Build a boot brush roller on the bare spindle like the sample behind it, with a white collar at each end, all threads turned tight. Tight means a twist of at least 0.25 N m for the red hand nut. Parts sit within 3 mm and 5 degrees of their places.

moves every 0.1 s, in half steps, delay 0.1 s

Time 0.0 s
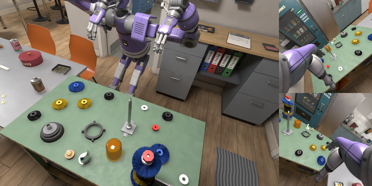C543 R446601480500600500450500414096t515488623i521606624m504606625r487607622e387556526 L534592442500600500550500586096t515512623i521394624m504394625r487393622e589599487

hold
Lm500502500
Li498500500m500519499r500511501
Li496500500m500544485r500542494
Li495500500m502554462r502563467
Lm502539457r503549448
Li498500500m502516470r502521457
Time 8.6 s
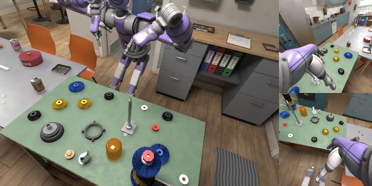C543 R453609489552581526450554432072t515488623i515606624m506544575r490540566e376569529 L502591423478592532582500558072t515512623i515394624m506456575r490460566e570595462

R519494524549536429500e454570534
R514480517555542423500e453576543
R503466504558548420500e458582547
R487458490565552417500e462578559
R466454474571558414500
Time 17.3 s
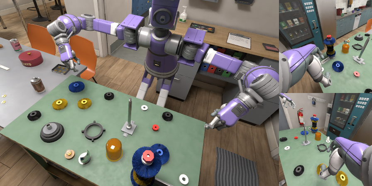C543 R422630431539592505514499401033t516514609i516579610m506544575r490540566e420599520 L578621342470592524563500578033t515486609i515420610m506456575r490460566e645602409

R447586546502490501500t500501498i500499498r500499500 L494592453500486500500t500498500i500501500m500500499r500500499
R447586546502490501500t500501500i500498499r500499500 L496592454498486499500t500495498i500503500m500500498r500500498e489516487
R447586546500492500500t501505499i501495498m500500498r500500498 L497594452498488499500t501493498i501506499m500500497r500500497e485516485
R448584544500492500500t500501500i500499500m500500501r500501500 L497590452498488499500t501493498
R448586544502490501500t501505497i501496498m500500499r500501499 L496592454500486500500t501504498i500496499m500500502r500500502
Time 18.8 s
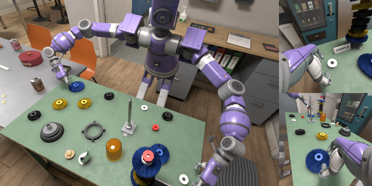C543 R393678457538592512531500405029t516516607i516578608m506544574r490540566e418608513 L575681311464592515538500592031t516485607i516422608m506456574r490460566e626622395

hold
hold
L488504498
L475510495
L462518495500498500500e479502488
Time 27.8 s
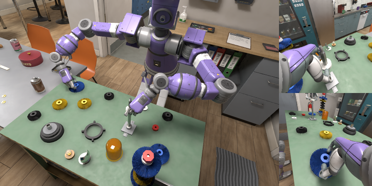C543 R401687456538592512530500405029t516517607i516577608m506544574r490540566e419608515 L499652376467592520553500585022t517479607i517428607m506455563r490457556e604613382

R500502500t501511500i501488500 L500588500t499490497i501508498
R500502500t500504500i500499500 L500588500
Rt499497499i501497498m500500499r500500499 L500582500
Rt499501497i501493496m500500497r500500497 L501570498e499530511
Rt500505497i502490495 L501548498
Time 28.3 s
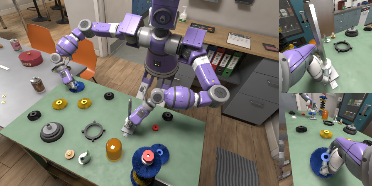C543 R401688456537592512530500405017t517524607i517569608m506544574r490540566e419608515 L499676376467592520553500585022t516478607i517428608m506455563r490457556e604626385

Ri501493497m500500497r500500497 L500534500500500500500
Ri501493498m500500497r500500497 L500522500
Rt500503499i501494499m500500497 L501512498t501493498i501507498
Rm500500497r500500497 L501502498t500497499i500502499
Rm500500497 L501498498t500501500i500499500
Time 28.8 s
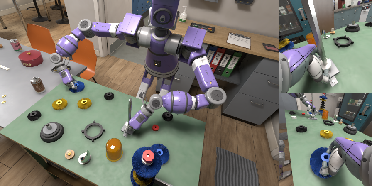C543 R401688456537592512530500405017t517524606i517568608m506544569r490541561e419608515 L499684376467592520553500585022t516478607i517428608m506455563r490457556e603630387

R500502500m500500497r500501497 Li500499500
L500498500t499502500i500498500
Rm500501498 Lt499503500i500498500
Rt500504498i501492497r500501499 Lt498505501i499495500m500500502r500501502
Rm500501498 Lt500504501m500501505r500501505
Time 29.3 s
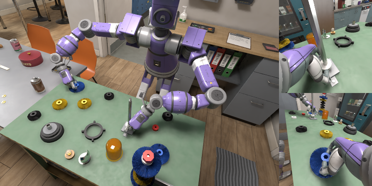C543 R401688456537592512530500405017t518524607i518568608m506544565r490541557e419608515 L499684376467592520553500585026t516481607i516425608m506455563r490457556e603630387

Rt499506498i501491496r500501499 Lm500500506r500503506
Rt499507498i501490496 L500500500m500500506r500502506
R500492500t500508497i502489495 L508494498m500500505r500501505
R501480498 L516484495t500499499i500501500m500501505r500500504
R512462491500502500500t500506498i502491497 L530476496500504500500t500498500i500503499m500501503
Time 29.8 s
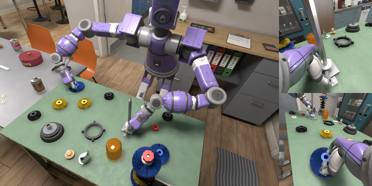C543 R401688456537592512530500405017t517524607i517568608m506545563r490543556e419608515 L499684376467592521553500585032t516485608i516421608m506456571r490460564e604629387

R525446480t499502499i501493498 L542474498500508500500t500500499i500501500
R542440466500504500500 L553476504500516500500t500500499
R556442453500506500500t500504498i501492497 L562484512500524500500
R567444446500506500500t500505497i501491496 L573492518502532501500
R570444445500508500500t500506497 L581498523502536501500e571454528
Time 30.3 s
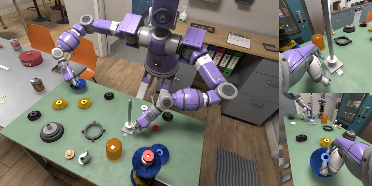C543 R409675449537592511528500404017t517524607i517567608m506545563r490543556e420602521 L511678376469592524562500579030t516484607i516422608m506457574r490460566e616622389

R568442444498508499500t500507497i502489495 L585500525500536500500e569450532
R567442446498508499500t500508497 L587502526500538500500e564462538
R569442442500506500500 L588502526501538498500
R569442442500506500500 L588504526503538499500
R569442442498508499500 L588504526502540501500
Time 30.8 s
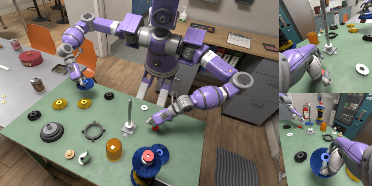C543 R428659434537592509521501402017t517524607i517567608m506545563r490543556e421600522 L534678383479592532584501554030t516484607i516422608m506457574r490460566e634612399

R570442445499508497500 L586504527500540500500
R569444447501508498500 L581504527501536498500
R568444444500508500500 L574502523501532498500
R568442444498506499500 L556502518503526499500
R568442444499506497500e486508435 L539502513502520501500
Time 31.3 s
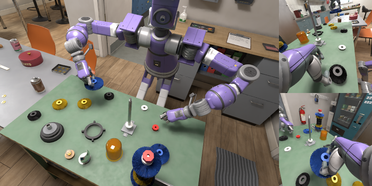C543 R447644418538592506514500401017t517524607i517567608m506545563r490543556e418603513 L557678390490592538597501524030t516484607i516422608m506457574r490460566e645609410

R569442442501508498500e488506422 L526502507500512500500
R568444444500508500500 L516502504501506498500
R569446447500508500500
R571444443498508499500
R573452440498508499500 L500500500
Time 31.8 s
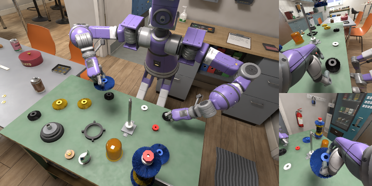C543 R465628403539592503508500400017t517524607i517567608m506545563r490543556e415605492 L564679392494592539599500513030t516484607i516422608m506457574r490460566e647608413

R576460437500508500500
R578474438500508500500e523486401
R580488435500508500500e531484403
R575500439500506500500e536488410
R567508446498506499500
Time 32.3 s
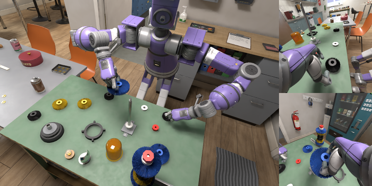C543 R486619386539592501501500400017t517524607i517567608m506545563r490543556e421602465 L564679392495592539599500513030t516484607i516422608m506457574r490460566e647608413

R551512458498506499500
R536512472
R520510484
R512506491
R506502494500502500500
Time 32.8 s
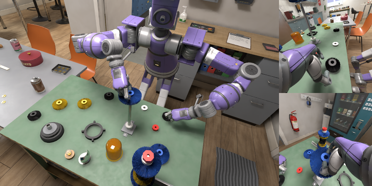C543 R499622376539592499497500400017t517524607i517567608m506545563r490543556e428602451 L564679392495592539599500513030t516484607i516422608m506457574r490460566e647608413

hold
hold
hold
R497500501
R495500502
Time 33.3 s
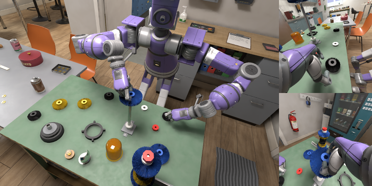C543 R499622376539592499497500400017t517524607i517567608m506545563r490543556e429602450 L564679392495592539599500513030t516484607i516422608m506457574r490460566e647608413

R496504503
R499508502
R500512500
R500512500
R500512500
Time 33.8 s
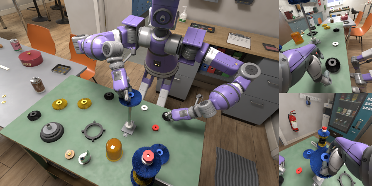C543 R499624376539592499497500400017t517524607i517567608m506545563r490543556e428603451 L564679392494592539599500513030t516484607i516422608m506457574r490460566e647608413

R500510500
R500510500
R500510500
R500510500
R500512500
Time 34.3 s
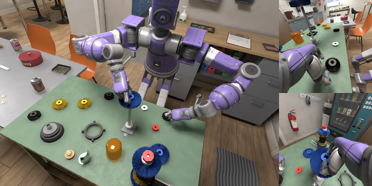C543 R499627376539592499497500400017t517524607i517567608m506545563r490543556e428605451 L564679392495592539599500513030t516484607i516422608m506457574r490460566e647608413

R500512500
R500510500
R500508500
hold
hold
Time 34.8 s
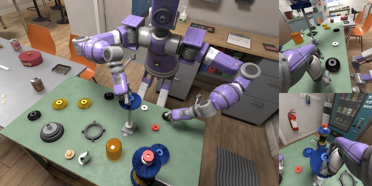C543 R499630376539592499497500400017t517524607i517567608m506545563r490543556e428606452 L564679392494592539599500513030t516484607i516422608m506457574r490460566e647608413

hold
R500512500
R498530499
R498554499e498524508
R498572499e496530511
R498590499e497538514
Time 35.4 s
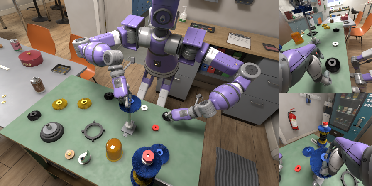C543 R499636376539592499497500400017t517524607i517567608m506545563r490543556e428609452 L564679393494592539599500513030t516484607i516422608m506457574r490460566e647608413

R498596499
R498598499
R498598499
R498592499
R498582499
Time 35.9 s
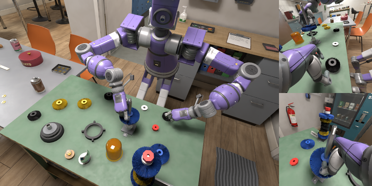C543 R499661376539592499497500400017t518524607i517567608m506545563r490543556e428621456 L564679393494592539599500513030t516484607i516422608m506457574r490460566e647608413

R498562499
R498546499e504516505
R498526499
R498514499t499506498i501492497
R498504499t500502499i501497499
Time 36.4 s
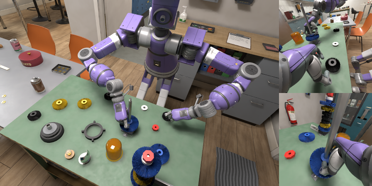C543 R499677376539592499497500400017t518524607i517567608m506545563r490543556e430629457 L564679393494592539599500513030t516484607i516422608m506457574r490460566e647608413

Rt500499500i500501500
R500496500t500498500
Rt499498500i499502500
Rt499498500i499502500
Rt499495500i499507499m500499502r500499502
